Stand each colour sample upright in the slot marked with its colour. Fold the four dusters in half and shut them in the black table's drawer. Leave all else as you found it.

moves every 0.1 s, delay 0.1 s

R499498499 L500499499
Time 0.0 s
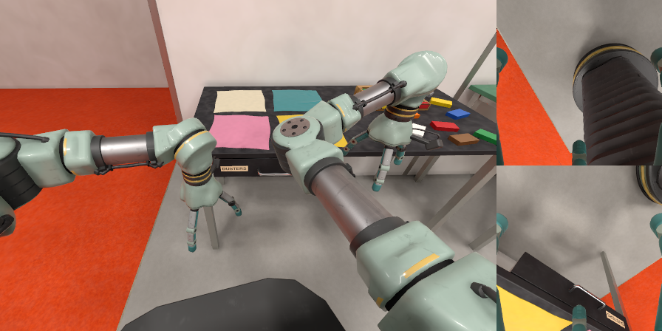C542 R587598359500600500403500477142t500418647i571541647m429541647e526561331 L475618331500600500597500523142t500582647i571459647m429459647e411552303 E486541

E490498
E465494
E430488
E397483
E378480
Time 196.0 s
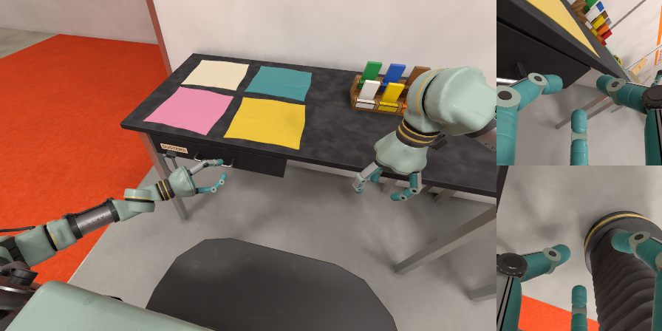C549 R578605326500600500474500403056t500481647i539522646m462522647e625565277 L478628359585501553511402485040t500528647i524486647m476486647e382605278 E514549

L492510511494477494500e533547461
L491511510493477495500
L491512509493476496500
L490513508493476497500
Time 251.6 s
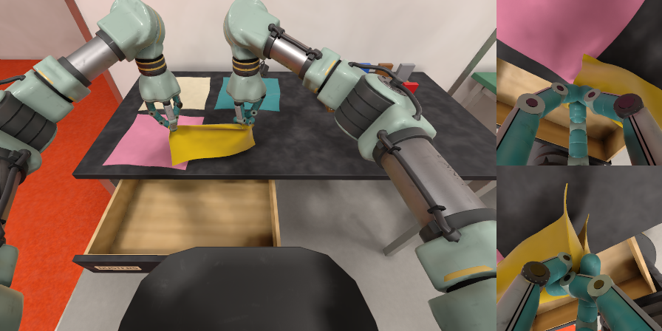C549 R500594367500600501549500413013t500502642i475487626m514504630e553552324 L449594368500600500550500586000t500505646i506497646m490493647e407554315 E500549

R501526475 L500526475
R501525474 L500525474
R501525474 L500525474
R502525474 L501525475
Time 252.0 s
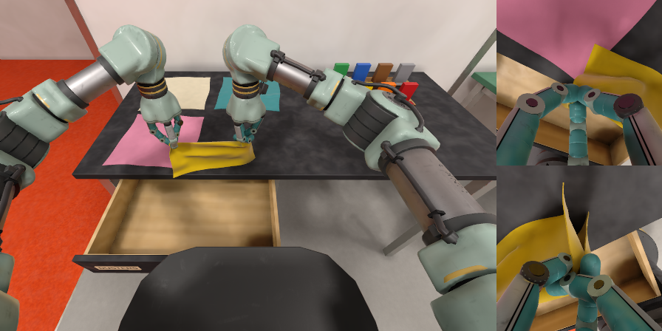C549 R500603360500600501549501413013t500501642i475487626m514504630e559559324 L449603360500600500550500586000t500505646i506497646m490493647e401561312 E500549

R501525474 L501525474
R501524474 L501524474
R501524474 L501523473
R501523473e508522496 L501522472
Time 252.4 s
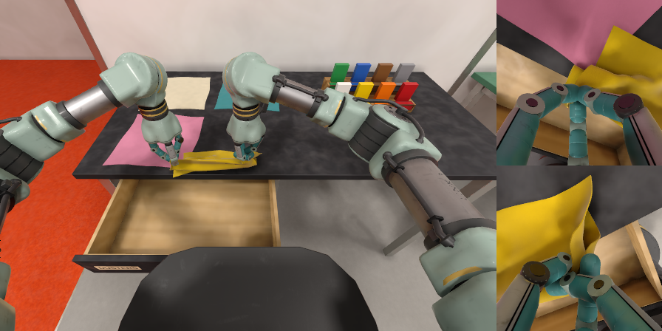C549 R500612352500600501549501413013t500502642i475486626m514503630e563565323 L449612352500600500550500586000t500505646i506497646m490493647e397567308 E500549

R501521472m496491501e506522496 L501521471
R501521472 L501521470
R501520472 L500520470
R501522473 L500521471
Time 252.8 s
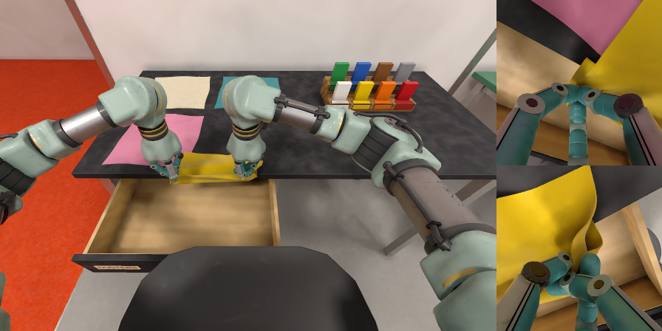C549 R500619343500600501549501413013t500502642i475486626m514503630e566571322 L449619343500600500550500586000t500505646i506497646m490493647e393571304 E500549

R501523474 L500523473
R501526477 L501526476
R501527480 L501528479e497525487
R501529482 L501529480e499527487
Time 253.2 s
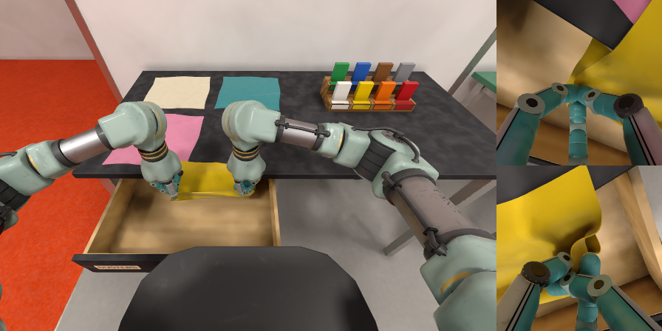C549 R500627335500600501549500413013t500502642i475487626m514503631e568577320 L449627335500600500550500586000t500505646i506497646m490493647e389577300 E500549

R501530482 L501529481
R501530482 L501529480
R501530482 L501529480
R501528482 L500528479
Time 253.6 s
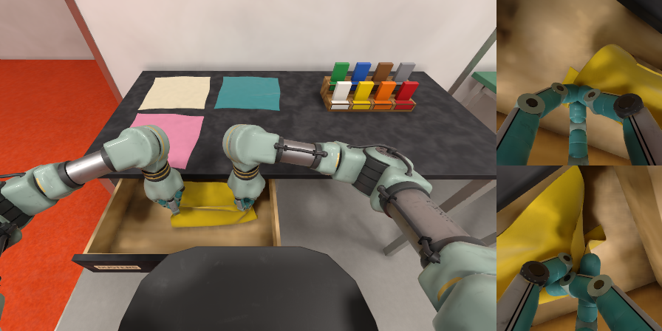C549 R500637330500600500549500413013t500501642i475487626m514503631e569585317 L449637329500600500550500586000t500505646i506497646m490493647e388585295 E500549

R501526483e500527487 L500526479
R501521485 L500520479
R501516487 L501515480
R501510490 L501510482
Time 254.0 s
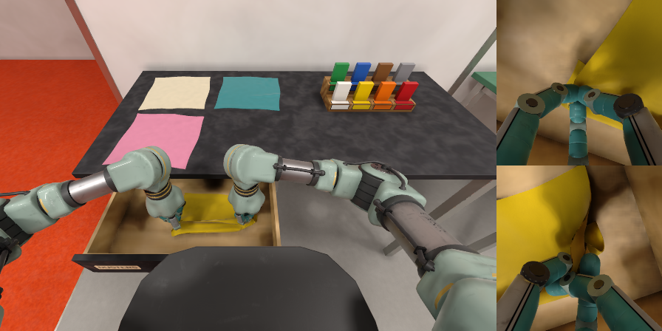C549 R500646325500600500549500413013t500501642i475486626m514503631e569593314 L448645322500600500550500586000t500505646i506497646m490493647e387591290 E500549

R501507492 L501506485
hold
hold
L501500498
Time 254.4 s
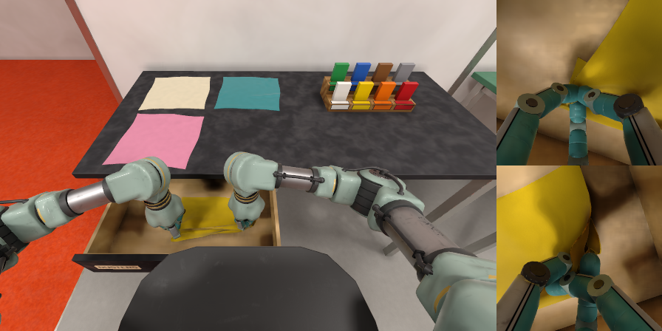C549 R500648323500600501549500413013t500501642i475486626m514503631e569596312 L449648318500600500550500586000t500505646i506497646m490493647e386593287 E500549

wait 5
R501499500
hold
Rt500514490
R501499499
hold
hold
hold
hold
R501495499 L500495501
R501490500 L500490502
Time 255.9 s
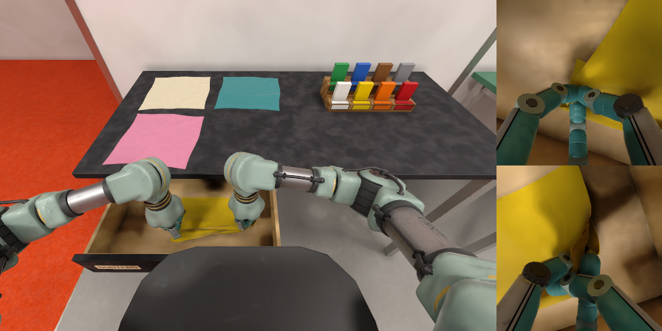C549 R501648323500600500549500413013t500502642i475486626m514503631e569596312 L449648318500600500550500586000t500505646i506497646m490493647e386593287 E500549

R501482501 L500483505
R501477502500499500500 L501478506
R501472503m496491500 L501473509
R501469504 L501469511
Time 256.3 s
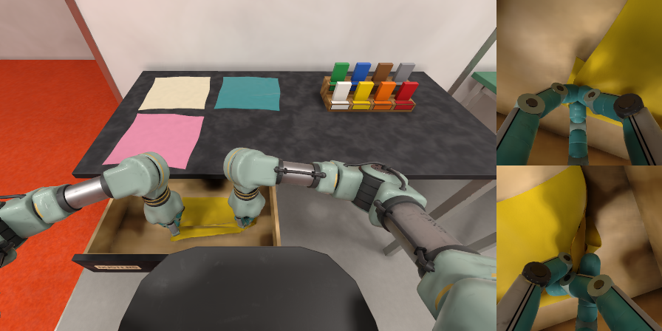C549 R501644323500600500550500413013t500502642i475487626m514503631e570593314 L449644319500600500550500586000t500505646i506497646m490493647e386590289 E500549

R501467507 L501467514
R501467510 L501467516
R501468512 L501468517
R501469514e498479508 L501469518
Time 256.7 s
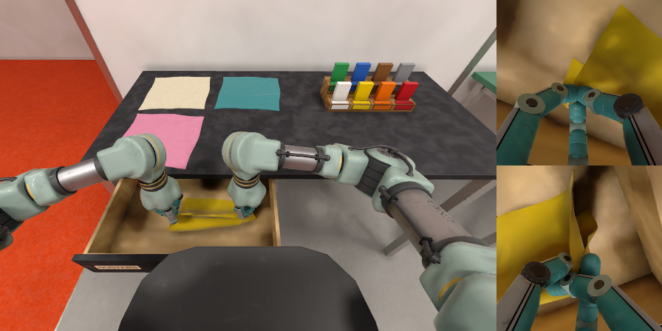C549 R501634325500600500550500413013t500502642i475487626m514504631e570584318 L449634323500600500550500586000t500505646i506497646m490493647e386583294 E500549

R501470515 L501470519
R501471517 L501471521
R501473520 L501473523
R501475523 L501475525e510488513
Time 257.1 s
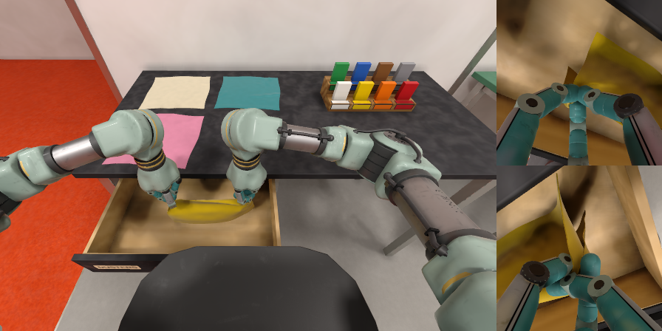C549 R501625330500600500550500413013t500502642i475487626m514504631e569576320 L449625330500600500550500586000t500505646i506497646m490493647e387576298 E500549

R500478525 L501478526
R501481526 L501481527
R501486525 L500486526
R501491522 L501490523
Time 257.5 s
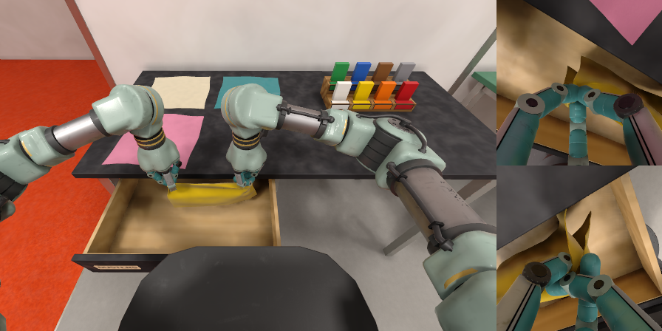C549 R501617338500600500550500413013t500502642i475487626m514503631e568570322 L449618338500600500550500586000t500505646i506497646m490493647e390572302 E500549

R501495518 L501494518501500501500
R501497514 L501496514
hold
R501498504 L500498504
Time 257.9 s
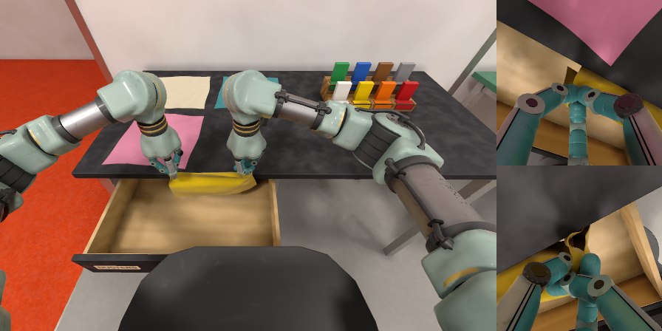C549 R501615345500600500550500413014t500502642i475487626m514503631e566569322 L449615345500600500550500586000t500505646i506497646m490493647e393570305 E500549

hold
hold
L501499499
hold
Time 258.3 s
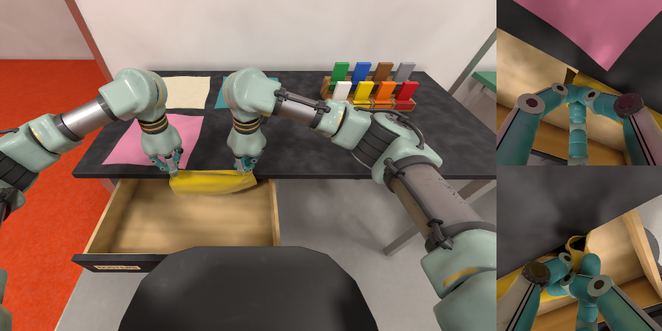C549 R501615347500600500550500413013t500502642i475487626m514503631e566569322 L449615347500600500550500586000t500505646i506497646m490493647e394570305 E500549

hold
hold
L502499499
hold
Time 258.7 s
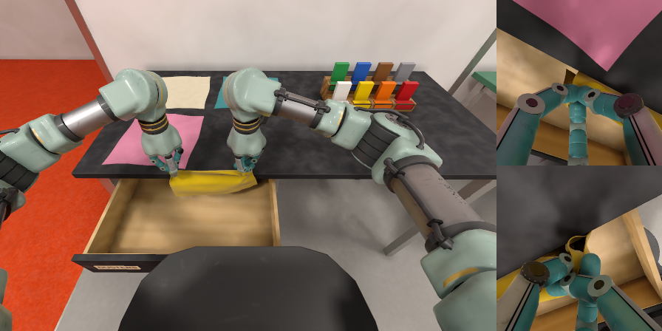C549 R501615347500600500550500413013t500502642i475487626m514503631e566569322 L449615347500600500550500586000t500505646i506497646m490493647e394570305 E500549

hold
hold
hold
L501498499
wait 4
R501501497502500500500 L501501498503500500500
